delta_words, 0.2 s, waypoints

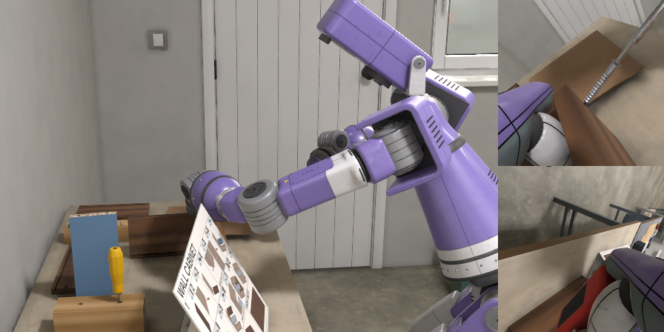R 95 641 1787, -91 39 -11, 28 39 -88, 36, tips 13 21 124, 17 71 125, 2 73 125, -15 64 121. L -129 751 1755, 0 100 2, 7 2 -100, 10, tips 16 -32 124, 20 -57 125, 4 -57 123, -12 -55 121. Base. Camera 791, 0 29 96, 100 1 0

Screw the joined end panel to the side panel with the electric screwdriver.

R right 1 down 30 away 6 tipaway 2 ccw 2 tipleft 9 close 15t505549478i503467487m502481493r501500500 L right 1 down 17 near 2 tipaway 0 close 10t502473490i500512495m500503499r500502499 B500500500
